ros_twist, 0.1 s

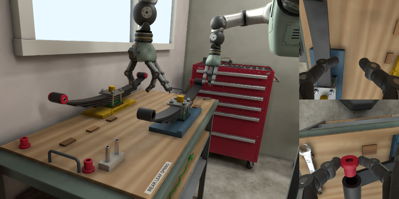R 363 -240 141, 1 13 -99, 0 99 13, 26, tips 0 -22 145, 23 85 143, 0 21 146, -23 83 143. L 507 313 192, 0 1 -100, 100 0 0, 33, tips 0 26 145, 23 -103 129, 0 -25 146, -23 -95 135. Base. Camera 183 967 343, 39 -88 -26, -91 -42 5

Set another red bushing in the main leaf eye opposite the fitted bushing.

right_twist: {linear: {x: 0.034, y: 0.010, z: 0.011}, angular: {x: 0.00, y: -0.14, z: 0.00}}
right_gripper: {position: 0.011}
right_thumb: {thumb_x: 0.000, thumb_y: 0.000, thumb_z: 0.000}
right_index: {index_x: 0.000, index_y: 0.000, index_z: 0.000}
right_middle: {middle_x: 0.000, middle_y: 0.000, middle_z: 0.000}
right_ring: {ring_x: 0.000, ring_y: 0.000, ring_z: 0.000}
left_twist: {linear: {x: 0.000, y: 0.000, z: 0.000}, angular: {x: 0.00, y: 0.00, z: 0.00}}
left_gripper: {position: 0.034}
left_thumb: {thumb_x: 0.000, thumb_y: 0.000, thumb_z: 0.000}
left_index: {index_x: 0.000, index_y: 0.000, index_z: 0.000}
left_middle: {middle_x: 0.000, middle_y: 0.000, middle_z: 0.000}
left_ring: {ring_x: 0.000, ring_y: 0.000, ring_z: 0.000}
cmd_vel: {linear: {x: 0.000, y: 0.000}, angular: {z: 0.00}}
